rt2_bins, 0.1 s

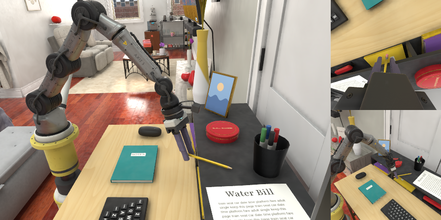R 520 -124 116, 30 -17 -94, 48 88 0, 24. Camera 502 -715 562, -8 90 -43, 100 6 -5

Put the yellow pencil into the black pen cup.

0 128 128 128 128 128 128 248
